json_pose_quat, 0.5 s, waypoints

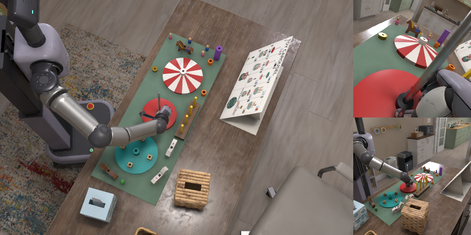R 497 -160 48, -26 27 -93, 71 70 0, 16, tips 12 19 104, 12 57 106, 6 37 56, -8 35 49. Base. Camera 455 -797 1671, 7 35 -93, 99 -10 4
{"arm": {"position": [0.497, -0.160, 0.048], "rotation": [0.177, -0.379, -0.905, -0.074], "gripper": 0.016, "thumb": [0.012, 0.019, 0.104], "index": [0.012, 0.057, 0.106], "middle": [0.006, 0.037, 0.056], "ring": [-0.008, 0.035, 0.049]}, "base": [0.000, 0.000, 0.000]}

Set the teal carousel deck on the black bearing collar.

{"arm": {"position": [0.502, -0.197, 0.106], "rotation": [0.180, -0.354, -0.915, -0.070], "gripper": 0.036, "thumb": [0.012, 0.006, 0.104], "index": [0.012, 0.072, 0.106], "middle": [0.006, 0.037, 0.061], "ring": [-0.008, 0.034, 0.053]}}
